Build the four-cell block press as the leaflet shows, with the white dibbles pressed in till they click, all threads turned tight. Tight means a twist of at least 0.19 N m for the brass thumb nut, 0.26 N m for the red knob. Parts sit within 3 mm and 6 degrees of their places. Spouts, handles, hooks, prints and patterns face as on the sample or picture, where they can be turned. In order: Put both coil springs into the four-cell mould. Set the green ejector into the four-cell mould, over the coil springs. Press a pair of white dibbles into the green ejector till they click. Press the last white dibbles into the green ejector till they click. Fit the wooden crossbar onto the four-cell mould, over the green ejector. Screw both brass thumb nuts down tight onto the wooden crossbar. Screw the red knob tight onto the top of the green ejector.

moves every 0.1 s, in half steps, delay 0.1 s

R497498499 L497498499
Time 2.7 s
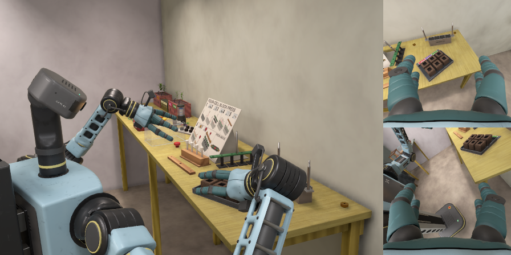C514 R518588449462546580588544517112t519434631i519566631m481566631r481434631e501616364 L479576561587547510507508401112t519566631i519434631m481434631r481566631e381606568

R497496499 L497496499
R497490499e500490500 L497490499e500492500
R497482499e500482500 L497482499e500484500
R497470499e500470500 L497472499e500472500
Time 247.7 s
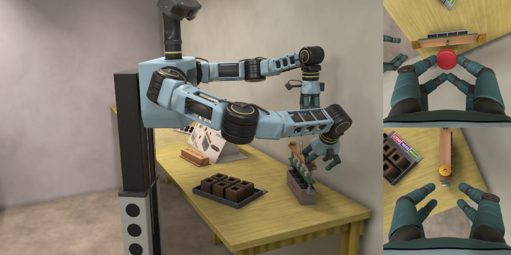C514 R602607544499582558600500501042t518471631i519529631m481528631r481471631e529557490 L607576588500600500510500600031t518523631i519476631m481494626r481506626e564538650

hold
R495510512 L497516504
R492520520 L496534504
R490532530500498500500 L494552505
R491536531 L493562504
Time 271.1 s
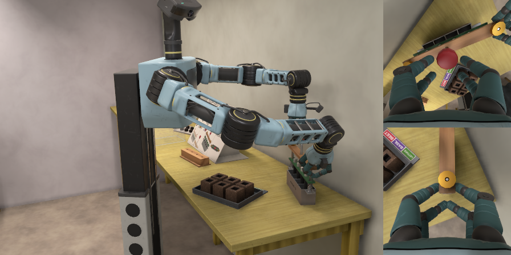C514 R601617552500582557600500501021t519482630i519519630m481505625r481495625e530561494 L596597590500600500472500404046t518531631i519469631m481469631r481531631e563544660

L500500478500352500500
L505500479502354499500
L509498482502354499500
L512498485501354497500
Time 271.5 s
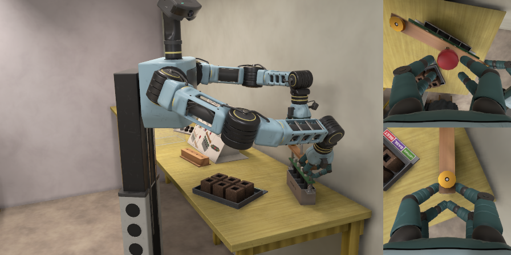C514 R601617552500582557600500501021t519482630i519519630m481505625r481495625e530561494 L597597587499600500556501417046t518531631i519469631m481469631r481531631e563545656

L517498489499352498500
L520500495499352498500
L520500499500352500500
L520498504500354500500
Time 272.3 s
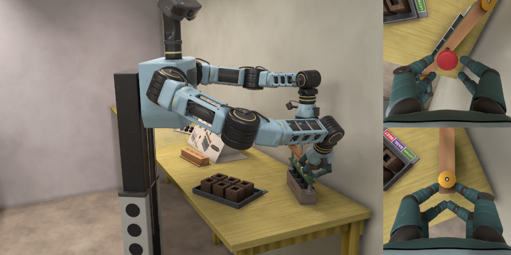C514 R601617552500582557600500501021t519482630i519519630m481505625r481495625e530561494 L604597586500600500571500570046t518531631i519469631m481469631r481531631e564547651

L507500523500356500500
L502500521500374500500
L497498517500400500500
L496498511500438500500
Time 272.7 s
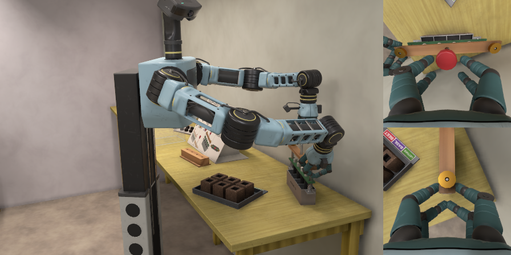C514 R601617552500582557600500501021t519482630i519519630m481505625r481495625e530561494 L606597589500600500498500600046t518531631i519469631m481469631r481531631e563549653

hold
hold
hold
hold
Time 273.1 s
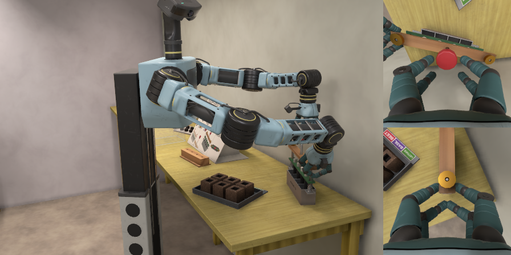C514 R601617552500582557600500501021t519482630i519519630m481505625r481495625e530561494 L606597590500600500478500598046t518531631i519469631m481469631r481531631e563549654

Lt500495501i500506500m500505500r500495500
Lt500490501i500510500
Lt500495500i500505500m500505500r500495500
L496498500499500498500t500495500i500505500m500505500r500495500
Lt500499500i500500499m500505500r500495500
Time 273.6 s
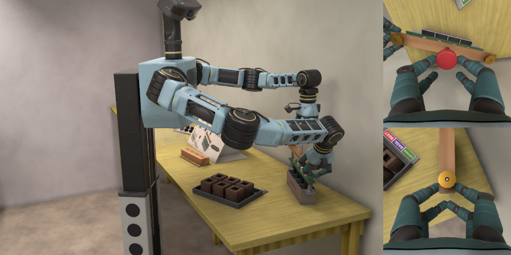C514 R601617552500582557600500501021t519482630i519519630m481505625r481495625e530561494 L606597590500600500478500598035t518525631i519474631m481474631r481526631e563549654

Lt500486496i500520494m500519494r500482494
R498498501500500500500 Lt500474489i500537482m500535483r500466483
Lt500468483i500545473m500539474r500461475
L498498501t500473488i500539479m500521487r500479487
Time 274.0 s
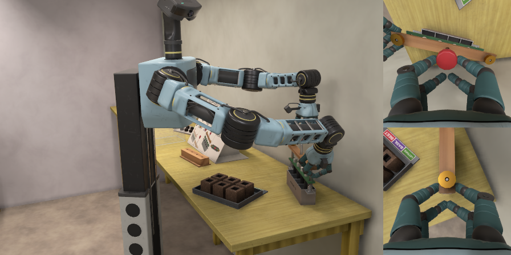C514 R601617552500582557600500501021t519482630i519519630m481505625r481495625e530561494 L605597590500600500478500598030t518522631i519476631m481495625r481506625e563549654

Lt500479492i500532486m500509496r500491496
L497498499500506500500t500474488i500541478m500517490r500483490
L498498496502518499500t500469484i500546471m500523483r500476484
L499498494502534499500t500468483i500547470m500524482r500475482
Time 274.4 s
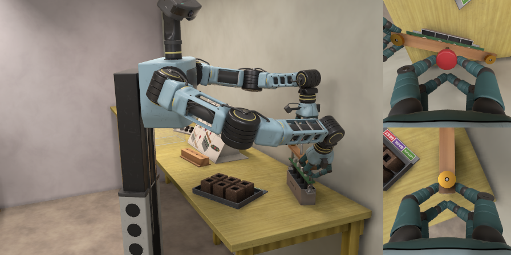C514 R601617552500582557600500501021t519482630i519519630m481505625r481495625e530561494 L605597590500600500480500598030t518522630i519476631m481495625r481506625e563549654

L498498492500552500500
L497498490501564502500
L496498488501570502500
L494498487500572500500
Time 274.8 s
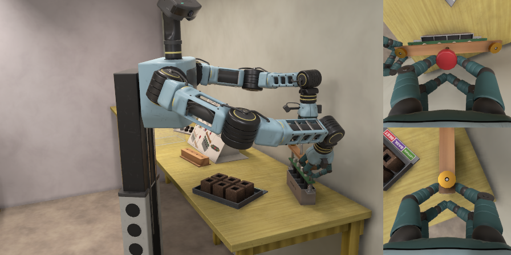C514 R601617552500582557600500501021t519482630i519519630m481505625r481495625e530561494 L606597589500600500511500599030t518522630i519476631m481495625r481505625e563549653

L492498488500574500500
L492498488500574500500
L492498488502574499500
L490498489502574499500
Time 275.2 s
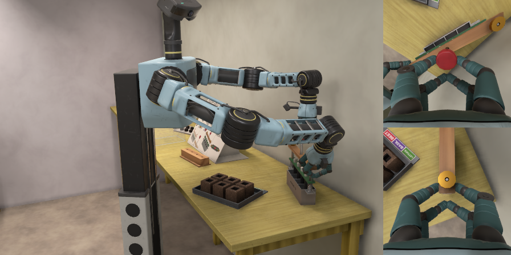C514 R601617552500582557600500501021t519482630i519519630m481505625r481495625e530561494 L605597587500600500553500585030t518522630i519476631m481495625r481505625e564548651

L489498492500574500500
L487498493500574500500
L486498494500572500500
L487498496500572500500
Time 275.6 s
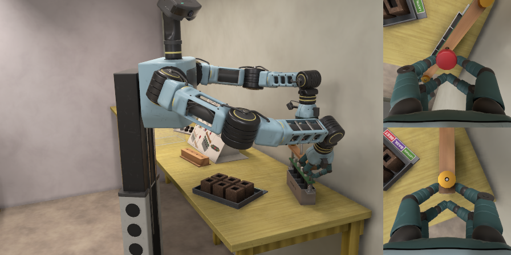C514 R601617552500582557600500501021t519482630i519519630m481505625r481495625e530561494 L604597585500600500584500554030t518522630i519476631m481495625r481505625e564547651

L487498496500574500500
L486498498500574500500
L484498499500574500500
L485498501500572500500
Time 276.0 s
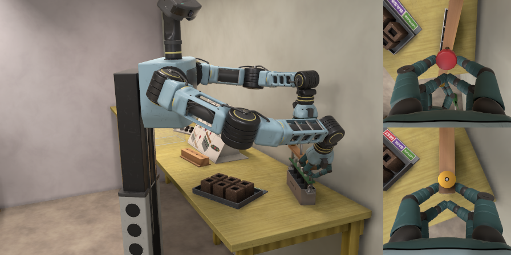C514 R601617552500582557600500501021t519482630i519519630m481505625r481495625e530561494 L601597584500600500599500513030t518522630i519476631m481495625r481505625e564546651

L486498503500572500500
L487498505500574500500
L487498505500574500500
L486498507500574500500t500469484i500547469
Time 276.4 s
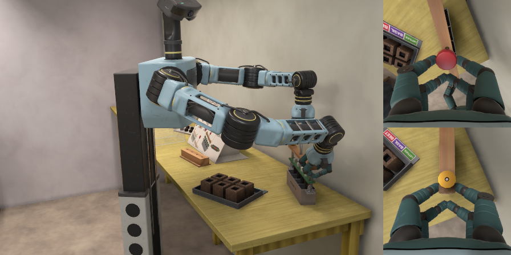C514 R601617552500582557600500501021t519482630i519519630m481505625r481495625e530561494 L600597584500600500595500469030t518522630i519476631m481495625r481505625e564546652

L486498507500574500500
L487498509500574500500
L489498510500574500500
L490498512500572500500
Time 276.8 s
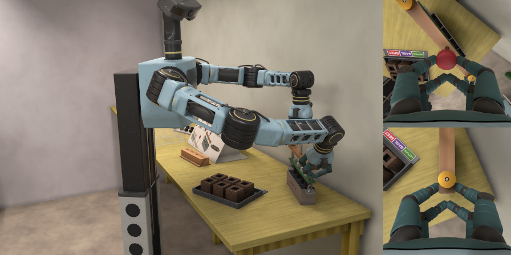C514 R601617552500582557600500501021t519482630i519519630m481505625r481495625e530561494 L597597585500600500573500431030t518522630i519476631m481495625r481505625e564545654

L493498513500572500500
L493498513500574500500
L494498514500574500500
L494498514500574500500
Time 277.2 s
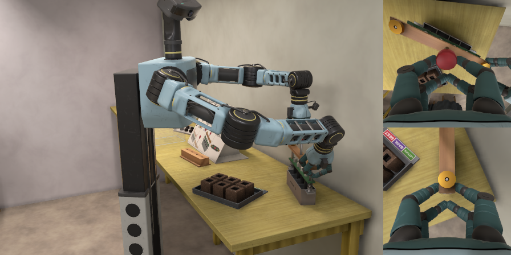C514 R601618552500582557600500501021t519482630i519519630m481505625r481495625e530561494 L597597587500600501536501407030t518522630i519476631m481495625r481505625e563545656

L496496513500574500500
L496496513500574500500
L498496514498572501500
L500498513498572501500
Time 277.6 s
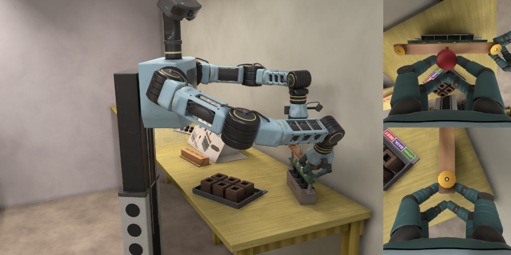C514 R601618552500582557600500501021t519482630i519519630m481505625r481495625e530561494 L596597589500600501493501400030t518522630i519476631m481495625r481505625e563544658

L500498513498574501500
L502498513499574498500
L504498512499574498500
L505496511500574500500
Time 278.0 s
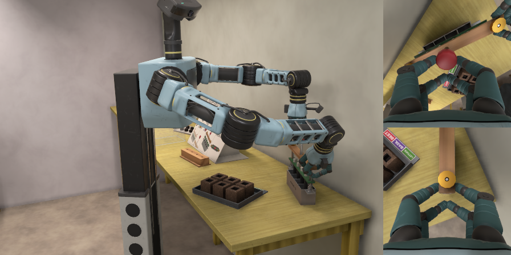C514 R601618552500582557600500501021t519482630i519519630m481505625r481495625e530561494 L597597591500600501451501413030t518522630i519476631m481495625r481505625e563544660

L505496511500574500500
L504496509500574500500
L506496508498572501500
L508496507498572501500
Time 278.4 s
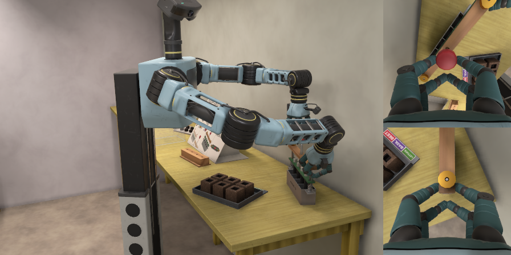C514 R601617552500582557600500501021t519482630i519519630m481505625r481495625e530561494 L598597593500600501418501443030t518522630i519476631m481495625r481505625e563543661

L509496504500574500500
L509496504500574500500
L508496503500574500500
L508496503500574500500
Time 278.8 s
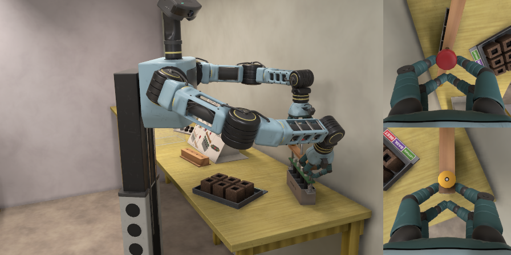C514 R601617552500582557600500501021t519482630i519519630m481505625r481495625e530561494 L600597594500600501401500483030t518522630i519476631m481495625r481505625e563543661

L509496500500574500500
L509498500498574501500
L508498498498574501500
L507496496500574500500
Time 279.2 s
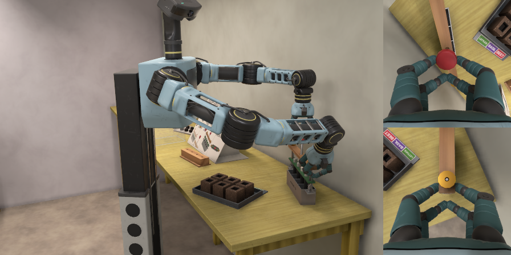C514 R601617552500582557600500501021t519482630i519519630m481505625r481495625e530561494 L602597594500600500404500527030t518522630i519476631m481495625r481505625e563542660

L507496496500574500500
L506496495500568500500
L504496496500556500500i499548468
L503496496500540500500
